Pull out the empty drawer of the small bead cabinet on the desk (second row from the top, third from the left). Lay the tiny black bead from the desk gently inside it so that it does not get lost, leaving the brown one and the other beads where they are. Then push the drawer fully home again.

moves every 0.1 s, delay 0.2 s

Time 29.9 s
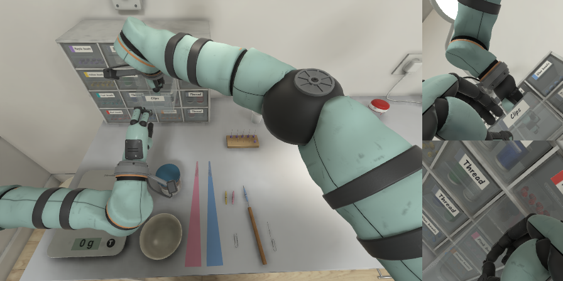C550 R460581357500600503490497599000t514531590i516544591m505537559e525538290 L461575325498527596501596473019t513476604i518445605m503445605e388574268

R501502499
R502501499
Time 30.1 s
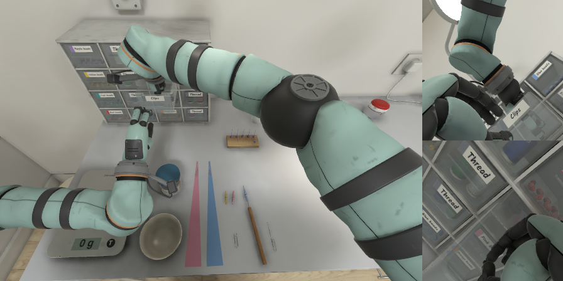C550 R460583358500600503490497599000t514531590i516544591m505537559e524539289 L461575325498527596501596473019t513476604i518445605m503445605e388574268

hold
hold
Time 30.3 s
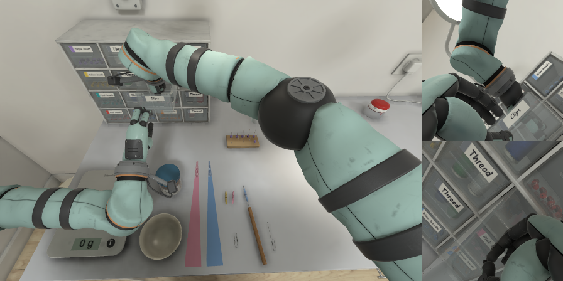C550 R460583358500600504490496599000t514531590i516544591m505537559e524539290 L461575325498527596501596473019t513476604i518445605m503445605e388574268

hold
R501499498i500499500
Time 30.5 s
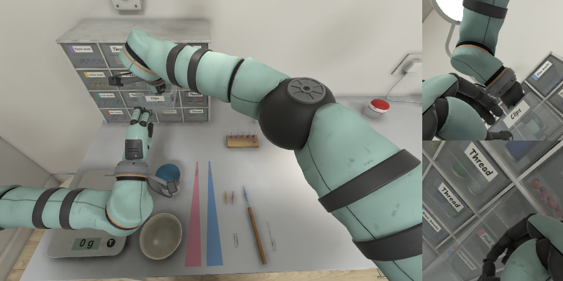C550 R460583358499600504490496599000t514531590i516544591m505537559e524539290 L461575325498527596500596473019t513476604i518445605m503445605e388574268

Rt500499500i500501500
hold
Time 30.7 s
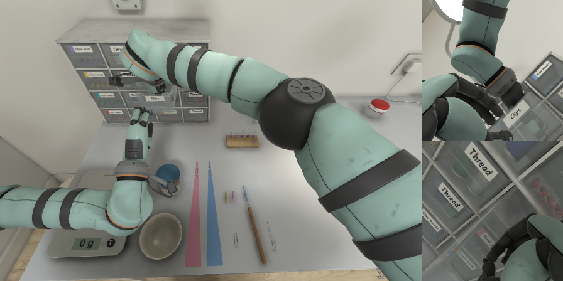C550 R460583358499600504490496599000t514531590i516544591m505537559e524539290 L461575325498527596501596473019t513476604i518445605m503445605e388574268

Rt500498500i500502500
Rt500497500i499503500
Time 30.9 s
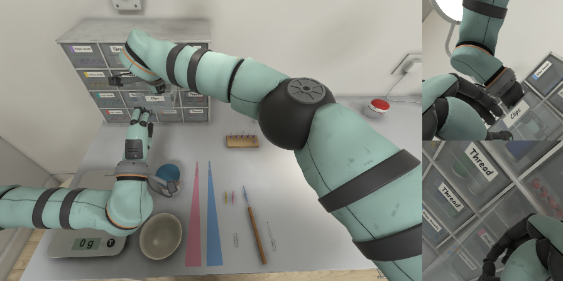C550 R460583358499600504490496599000t514530590i516544591m505537559e524539290 L461575325498527596501596473019t513476604i518445605m503445605e388574268

Rt500496500i499505500
Rt500495500
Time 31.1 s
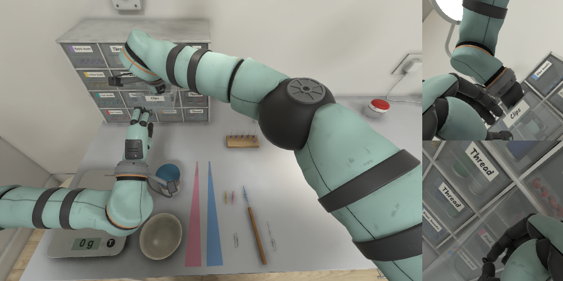C550 R460584358500600504490496599000t514530590i516545591m505537559e524539289 L461575325498527596501596473019t513476604i518445605m503445605e388574268

Rt500497500i499504500m500500501
Rt501500500m500500502
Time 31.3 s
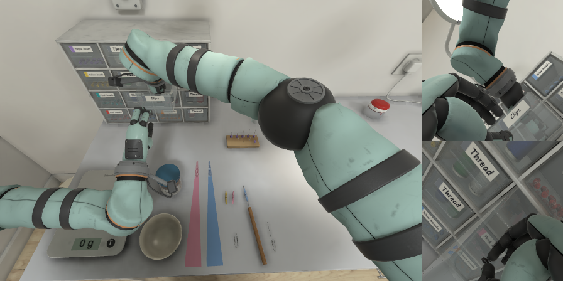C550 R460584358500600504490496599003t514527590i515548591m505537559e524539289 L461575325498527596501596473019t513476604i518445605m503445605e388574268

Ri500502500
R502497498m500500502
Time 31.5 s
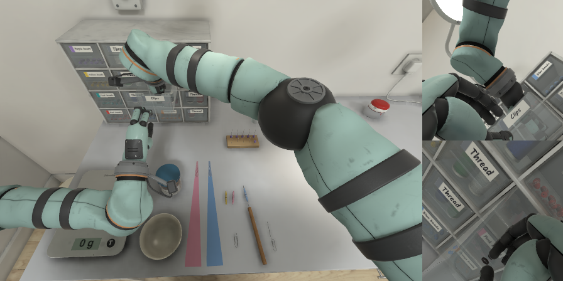C550 R460584358500600504490496599006t514525590i515550591m505537560e524539290 L461575325498527596501596473019t513476604i518445605m503445605e388574268

R502496498t500501500
R502492497
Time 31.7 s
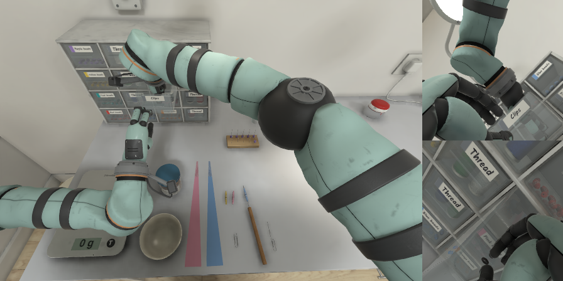C550 R460583358500600504490496599006t515526590i515551591m505537561e525539290 L461575325498527596501596473019t513476604i518445605m503445605e388574268

R502488496
R501483495
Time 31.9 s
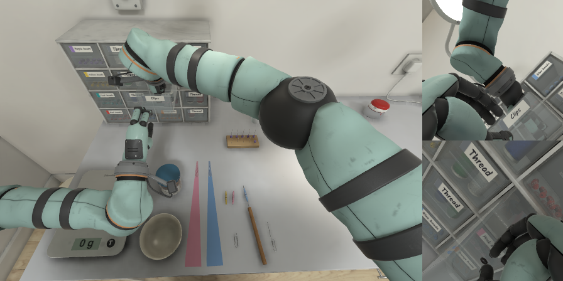C550 R460582358500600504490496599005t515527590i515552591m505536562e525538290 L461575325498527596501596473019t513476604i518445605m503445605e388574268

R501478494
R502475493
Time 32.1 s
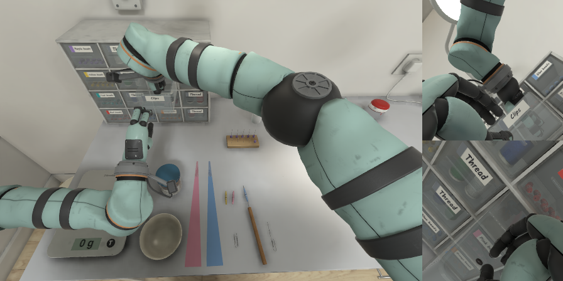C550 R460579357499600504490496599005t515527590i515552591m505536562e525536289 L461575325498527596501596473019t513476604i518445605m503445605e388574268

R502472491502501500500
R502474490504501501500
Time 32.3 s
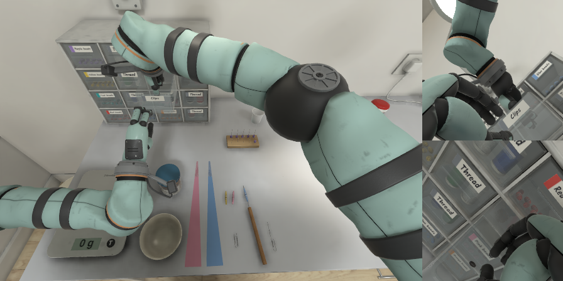C550 R460574356499600504490496599005t515527590i515552591m505537562e526533289 L461575325498527596501596473019t513476604i518445605m503445605e388574268

R502476491505500501500
R502481492505500500500
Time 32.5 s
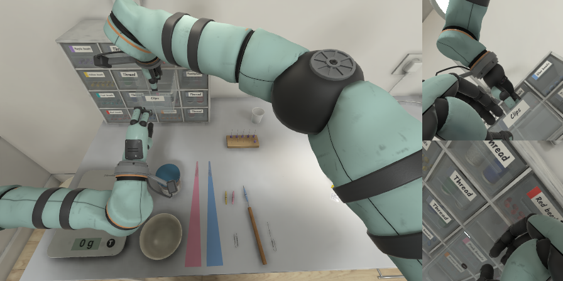C550 R460568354499600507491493599005t515527590i515552591m505537562e528529289 L461575325498527596501596473019t513476604i518445605m503445605e388574268

R501487494505500500500
R501492496
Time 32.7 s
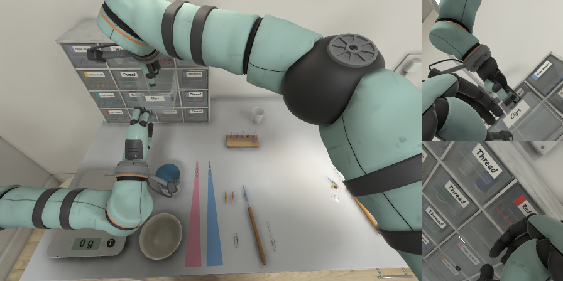C550 R460564353499599511491489599005t515527590i515552591m505537562e530526289 L461575325498527596500596473019t513476604i518445605m503445605e388574268

hold
hold
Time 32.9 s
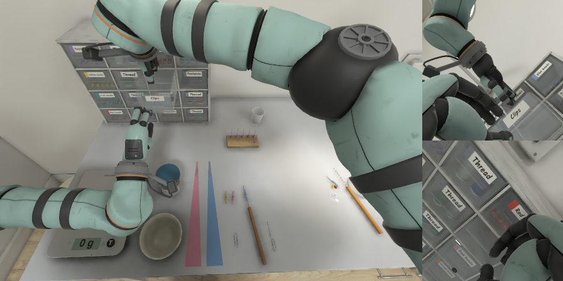C550 R460563352499599513491487599005t515527590i515552591m505537562e530525289 L461575325498527596501596473019t513476604i518445605m503445605e388574268

hold
R507498496501499502500t499494500i499506500 L501498503
R515497494501499504500t499489501i498512500e523504509 L501497508
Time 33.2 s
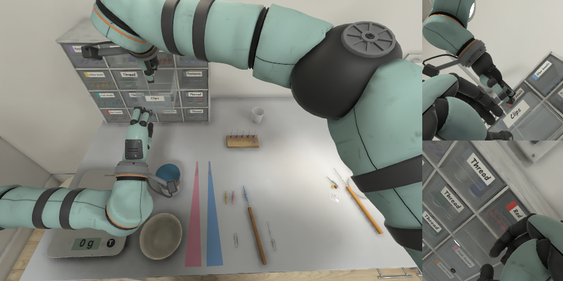C550 R460563352499599513491487599005t515527590i515552591m505537562e530525289 L460575325498527596501596473019t513476604i518445605m503445605e388574268

R527497492500498507500t498484501i498516500 L502496514
R538497490499497509500t498485503i498515503 L502497519
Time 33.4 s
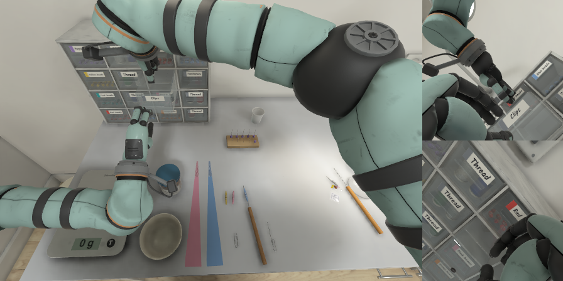C550 R462563352497599514490486598010t514524590i515555591m505537562e536525291 L461575327498527596501596473019t513476604i518445605m503445605e389573269

R548497487499496511500t499490502 L501497520e504492508
R553496484500496513500i500504502 L500497520e504491508
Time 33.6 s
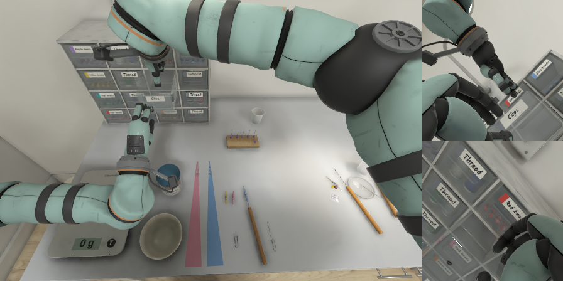C550 R468562350491599514489485598025t513514591i513565592m505537562e549526293 L461575331498527596501596473019t513476604i518445605m503445605e389572270

R555496483500496514500 L500497521e505493507
R556496483499496514500 L500497521e506494507
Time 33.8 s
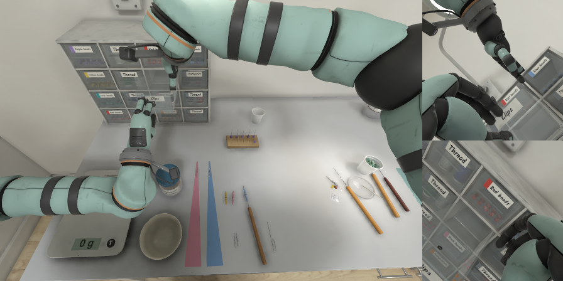C550 R478561347482597514488484598034t513508593i512572594m505537562e565527293 L460574335498527596500596473019t513476604i518445605m503445605e390570271

R556497484499496513500 L500498522e507494507
R554497485499496513500 L500498524e508494508
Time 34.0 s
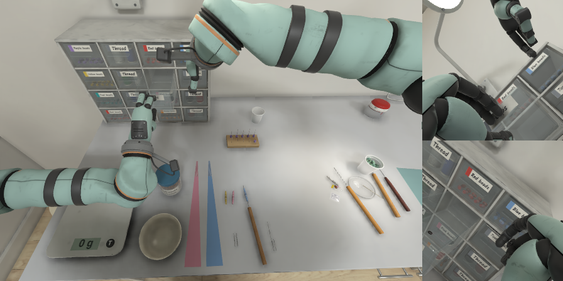C550 R490561343471595514487482597035t513507593i513572594m505537562e581531290 L460574340498527596500596473019t513476604i518445605m503445605e391569273

R549497486499496512500 L499499525e509495508
R542498488499496510500 L499499526e510496509
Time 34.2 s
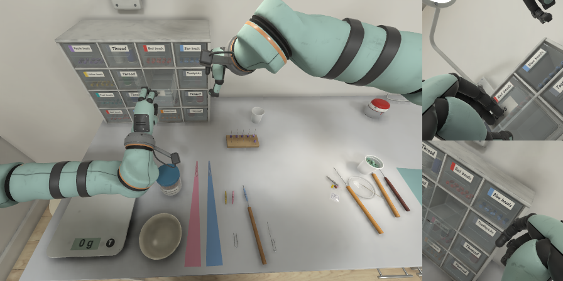C550 R501560340461591513486480597035t513507593i513572594m505537562e595535284 L460574346498527596500596473019t513476604i518445605m503445605e392567274

R529498491500497508500 L499498525e510495509
R518499494500498505500 L499498524e510496509
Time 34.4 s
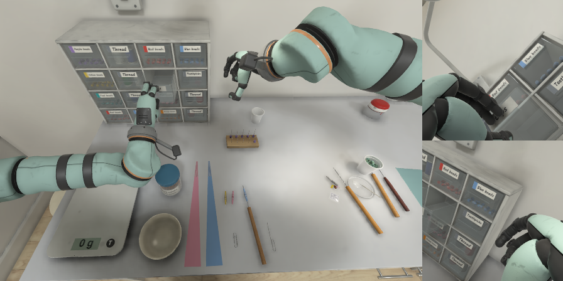C550 R511560337453588511485479597035t513507593i513572594m505537562e605538277 L460574352498527596500596473019t513476604i518445605m503445605e394566276

R508498497 L499499521e510497508
L498499518e509497506
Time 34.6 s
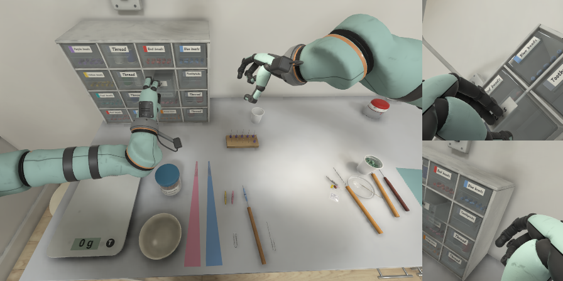C550 R517560336448585511484478596035t513507593i513572594m505537562e609539273 L460574357498527596500596473019t513476604i518445605m503445605e396565278

L498498514
L500498510
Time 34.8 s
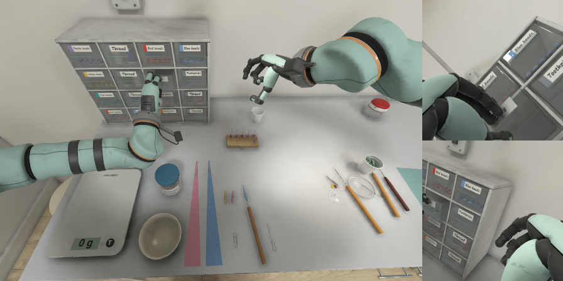C550 R518559335447584510484478596035t513507593i513572594m505537562e609539272 L460574362498527596500596473019t513476604i518445605m503445605e397564279

R500499499 L500498508
L499498506
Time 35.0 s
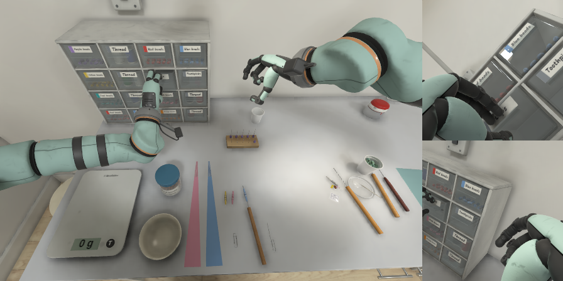C550 R518560335448585510484478596035t513507593i513572594m505537562e610539272 L460575365498527596500596473019t513476604i518445605m503445605e399564280

L499498504
L500499502
